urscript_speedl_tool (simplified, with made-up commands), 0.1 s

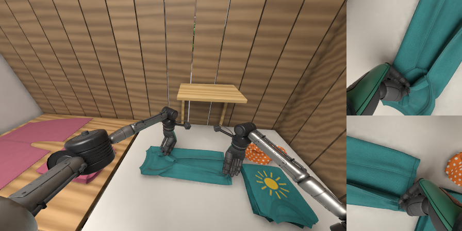R 234 507 308, -36 71 -61, 35 71 61, 0, tips 14 45 123, 22 50 125, 4 54 125, -13 50 122, -28 52 110. L -45 498 409, -39 70 -59, -39 -71 -59, 0, tips 15 -41 125, 22 -54 126, 5 -51 126, -13 -50 122, -28 -52 109. Base. Camera 1343, -1 54 84, 100 2 0

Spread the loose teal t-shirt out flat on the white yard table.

right: speedl(in_tool([0.008, 0.012, -0.011, 0.00, 0.00, 0.00]), a=5)
right: rq_move(203)
right: set_thumb([-0.001, -0.084, 0.011])
right: set_index([-0.001, 0.047, 0.003])
right: set_middle([0.003, 0.035, 0.002])
right: set_ring([0.005, 0.020, -0.003])
right: set_little([0.000, 0.010, -0.001])
left: speedl(in_tool([-0.005, -0.016, -0.006, 0.00, 0.00, 0.00]), a=5)
left: rq_move(204)
left: set_thumb([-0.004, 0.075, 0.011])
left: set_index([-0.002, -0.046, -0.004])
left: set_middle([-0.003, -0.039, -0.002])
left: set_ring([0.002, -0.013, -0.001])
left: set_little([0.006, -0.029, -0.001])
set_base([0.000, 0.000, 0.00])
